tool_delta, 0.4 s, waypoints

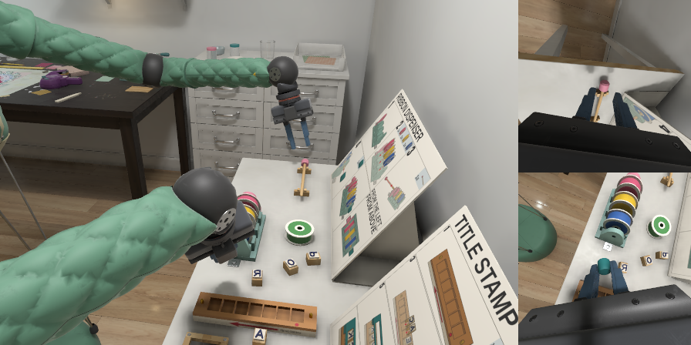R -57 461 540, 6 85 52, 89 -28 35, 21. L 126 477 1038, 27 92 -27, 94 -32 -15, 32. Base. Camera 549, 1 49 87, 100 -1 0

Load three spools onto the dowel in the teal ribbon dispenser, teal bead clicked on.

R494497508492522525488 L499499502 B500500500
